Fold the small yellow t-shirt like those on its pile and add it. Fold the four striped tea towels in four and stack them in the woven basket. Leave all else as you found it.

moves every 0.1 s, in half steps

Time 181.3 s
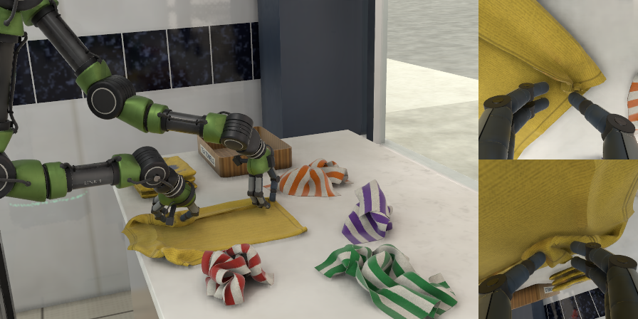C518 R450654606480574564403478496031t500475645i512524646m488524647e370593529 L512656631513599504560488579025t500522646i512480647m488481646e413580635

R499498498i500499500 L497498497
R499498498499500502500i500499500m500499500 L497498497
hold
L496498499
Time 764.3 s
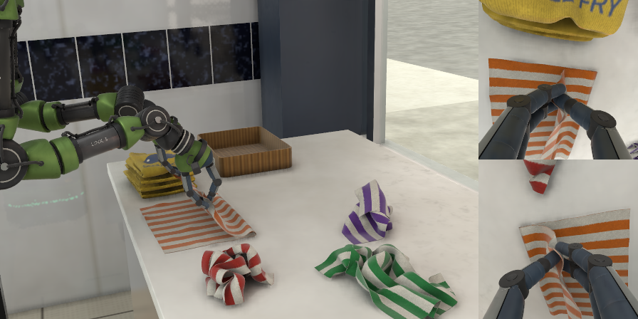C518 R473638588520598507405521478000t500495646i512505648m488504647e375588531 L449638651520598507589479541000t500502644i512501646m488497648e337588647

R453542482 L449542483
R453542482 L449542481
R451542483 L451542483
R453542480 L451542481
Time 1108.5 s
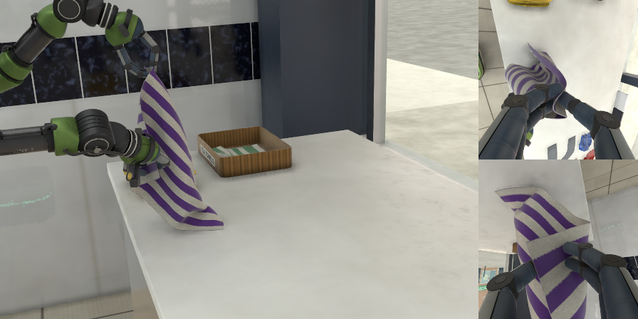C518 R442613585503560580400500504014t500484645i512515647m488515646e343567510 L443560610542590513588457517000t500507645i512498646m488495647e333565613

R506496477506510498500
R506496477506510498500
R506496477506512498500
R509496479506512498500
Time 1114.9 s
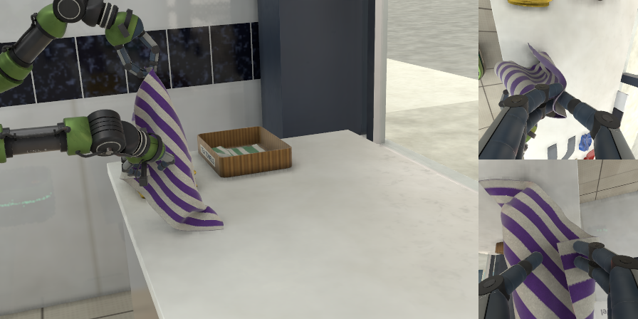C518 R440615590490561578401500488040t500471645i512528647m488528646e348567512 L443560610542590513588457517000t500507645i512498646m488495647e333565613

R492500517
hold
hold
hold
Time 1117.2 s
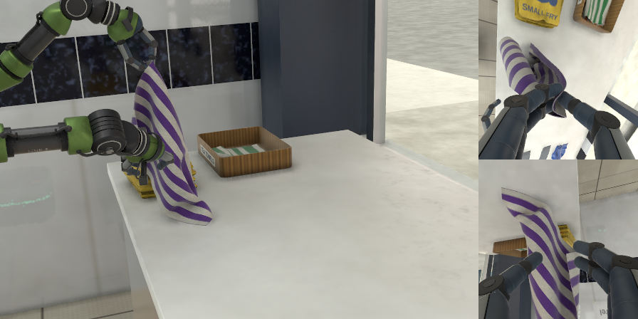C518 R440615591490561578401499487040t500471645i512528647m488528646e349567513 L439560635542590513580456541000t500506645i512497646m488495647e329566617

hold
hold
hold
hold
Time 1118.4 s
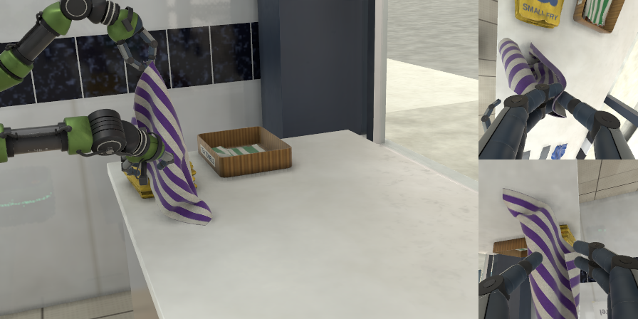C518 R440615591490561578401499487040t500471645i512528647m488528646e349567513 L439560635542590513580456541000t500506645i512497646m488495647e329566617

hold
hold
hold
hold
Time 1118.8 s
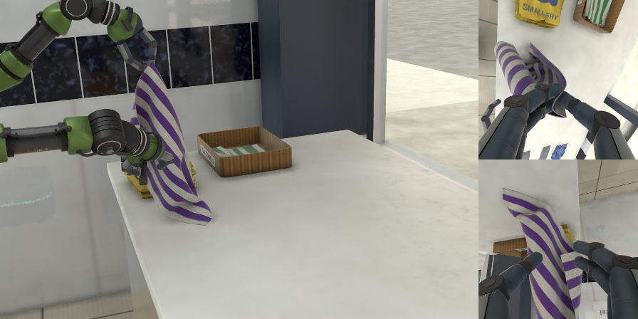C518 R440615591490561578401499487040t500471645i512528647m488528646e349567513 L439560635542590513580456541000t500506645i512497646m488495647e329566617

hold
hold
hold
hold
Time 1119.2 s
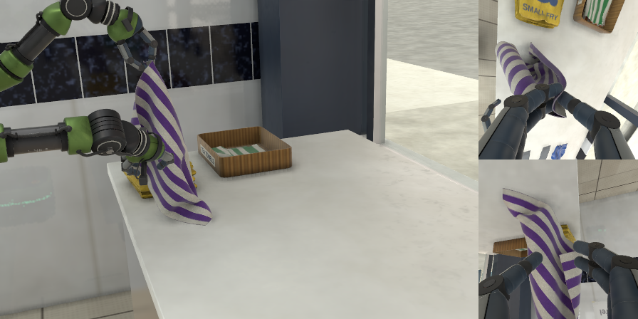C518 R440615591490561578401499487040t500471645i512528647m488528646e349567513 L439560635542590513580456541000t500506645i512497646m488495647e329566617

hold
hold
hold
hold
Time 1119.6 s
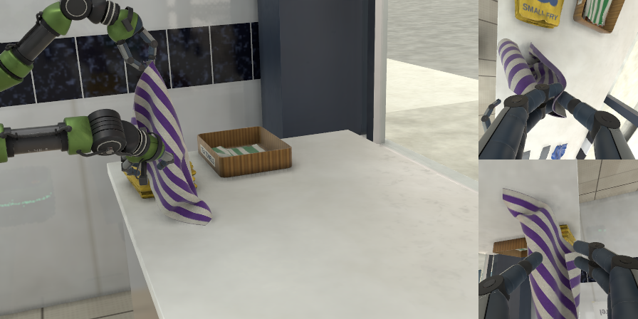C518 R440615591490561578401499487040t500471645i512528647m488528646e349567513 L439560635542590513580456541000t500506645i512497646m488495647e329566617

hold
hold
hold
hold
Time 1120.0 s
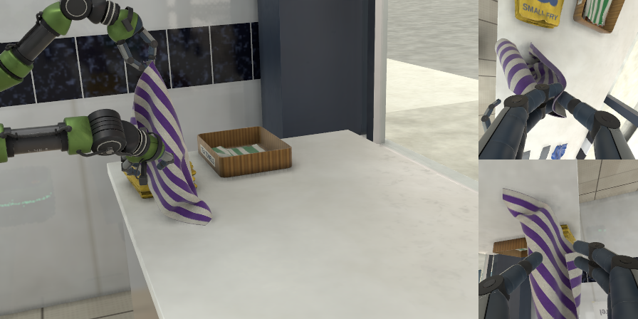C518 R440615591490561578401499487040t500471645i512528647m488528646e349567513 L439560635542590513580456541000t500506645i512497646m488495647e329566617

hold
hold
hold
hold
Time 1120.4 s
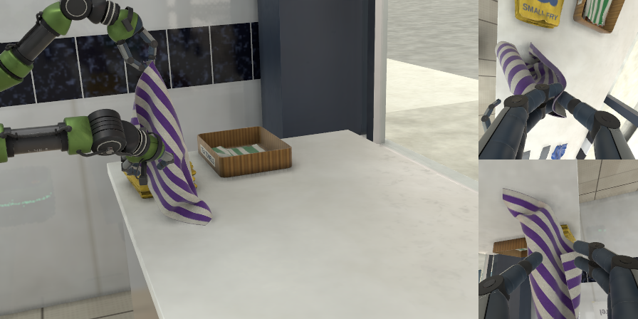C518 R440615591490561578401499487040t500471645i512528647m488528646e349567513 L439560635542590513580456541000t500506645i512497646m488495647e329566617

hold
hold
hold
hold
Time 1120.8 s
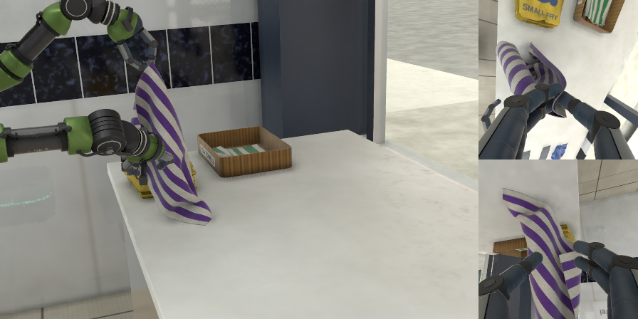C518 R440615591490561578401499487040t500471645i512528647m488528646e349567513 L439560635542590513580456541000t500506645i512497646m488495647e329566617

hold
hold
hold
R497498518500498500500t500502500i500497500m500498500
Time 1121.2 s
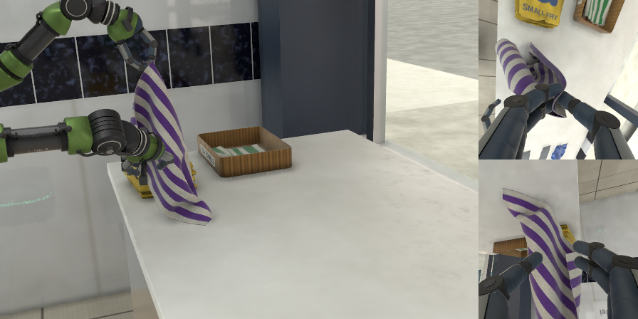C518 R440615591490561578401499487040t500471645i512528647m488528646e349567513 L439560635542590513580456541000t500506645i512497646m488495647e329566617

R495498535499494498500t500503500i500498500
R493498548499492498500t500508498i500494499m500494499
R492498554499492498500t500502500i500498500m500499500
R492498554500492500500t500506499i500495499m500495499
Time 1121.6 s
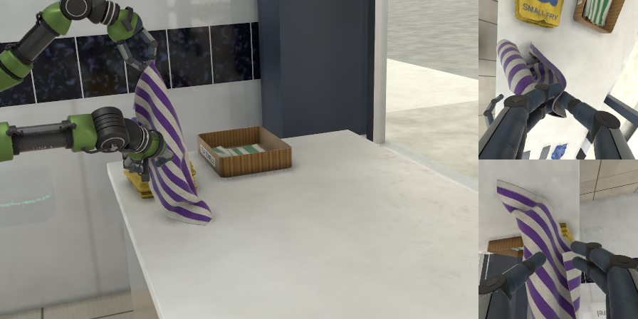C518 R439615597488562578401500484031t500476644i512524646m488524646e352567514 L439560635542590514580456541000t500506645i512497646m488495647e329566617

R493498556500492500500t500498501i500501500m500501500
R493498556500492500500
R491498555500492500500m500502501
R491498555500492500500
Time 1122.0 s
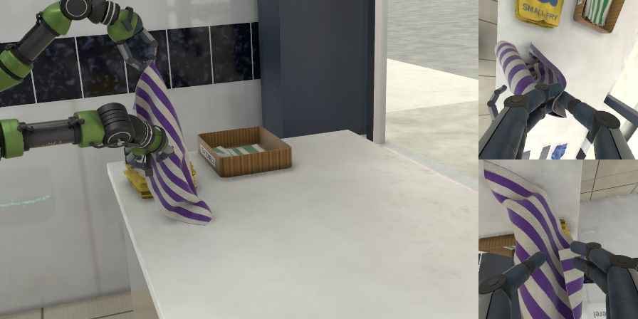C518 R438615606484562577402500480032t500475645i512524646m488525646e356567517 L439560635542590514580456541000t500506645i512497646m488495647e329566617

R486500554500492500500t500499500
R482498553
R476500548500494500500
R468498542
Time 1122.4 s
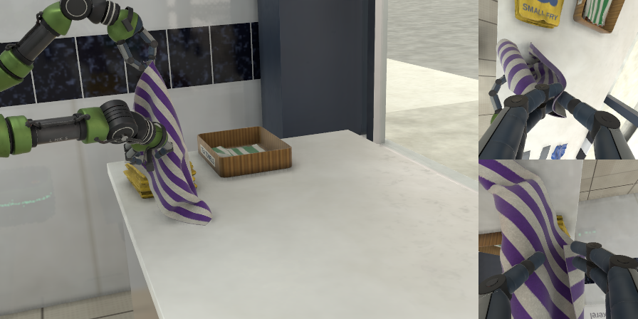C518 R436615614481562576403500476034t500474645i512524646m488525647e359566520 L439560635542590513580456541000t500506645i512497646m488495647e329566617

R462498536
R469498523
hold
hold
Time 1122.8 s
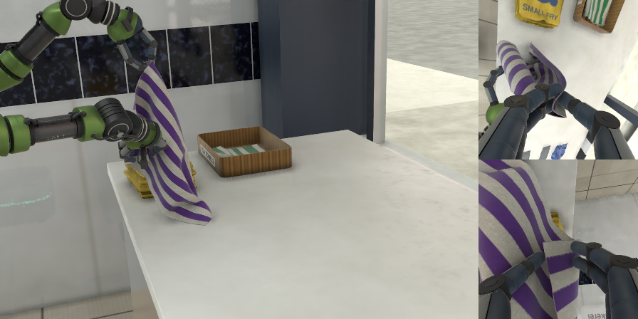C518 R432615619480562576403500475034t500474645i512524646m488525647e358566520 L439560635542590513580456541000t500506645i512497646m488495647e329566617

hold
hold
hold
hold
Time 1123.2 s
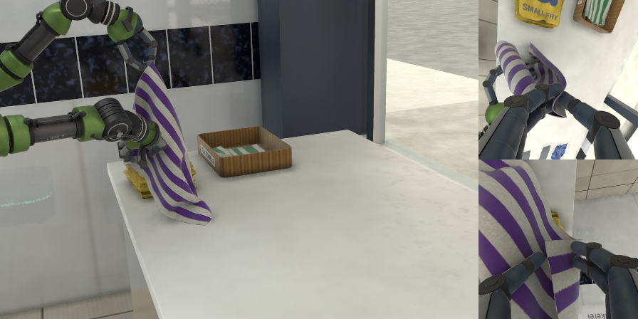C518 R431615619480562576403500475034t500474645i512524646m488525647e358566520 L439561635542590513580456541000t500506645i512497646m488495647e329566617

hold
hold
hold
hold
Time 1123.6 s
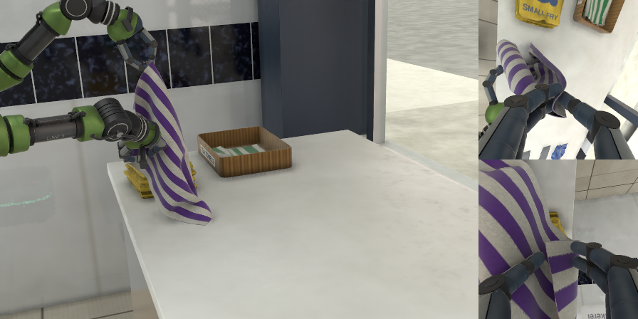C518 R431615619480562576403500475034t500474645i512524646m488525647e358566520 L439560635542590513580456541000t500506645i512497646m488495647e329566617

hold
hold
hold
hold
hold
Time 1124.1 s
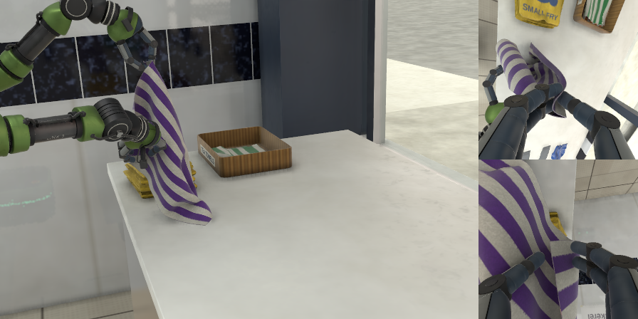C518 R431615619480562576403500475034t500474645i512524646m488525647e358566520 L439560635542590513580456541000t500506645i512497646m488495647e329566617

hold
hold
hold
hold
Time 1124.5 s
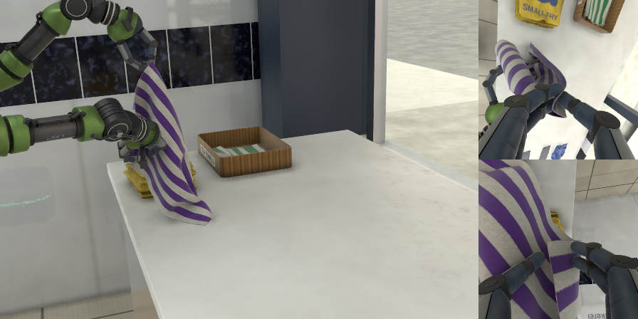C518 R431615619480562576403500475034t500474645i512524646m488525647e358566520 L439560635542590513580456541000t500506645i512497646m488495647e329566617

hold
hold
hold
hold
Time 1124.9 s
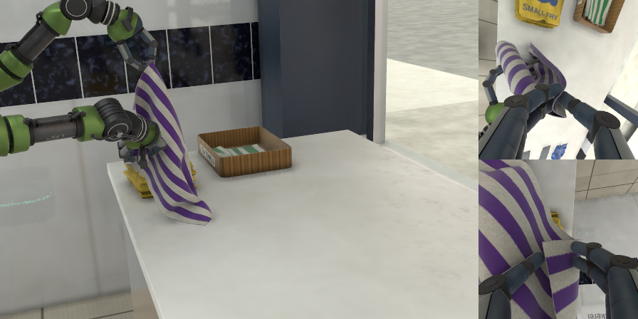C518 R431615619480562576403500475034t500474645i512524646m488525647e358566520 L439560635542590513580456541000t500506645i512497646m488495647e329566617

hold
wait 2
R496498499t500505500i500496500m500495500
hold
Rm500495500
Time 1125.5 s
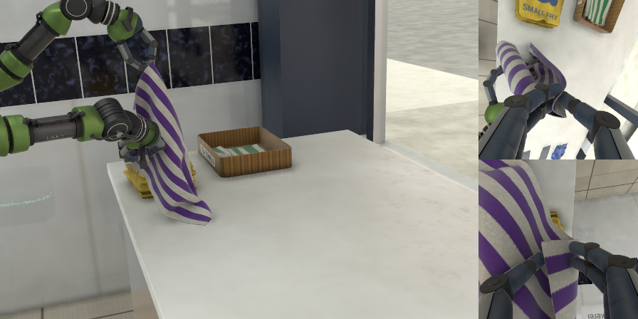C518 R431615619480562576403500475026t500478645i512521646m488522647e357566520 L439560635542590513580456541000t500506645i512497646m488495647e329566617

R495498497t500505500i500496500m500495500
R495500497t500505500i500496500m500495500
R493500498t500505500m500495500
Rt500505500i500496500m500495500
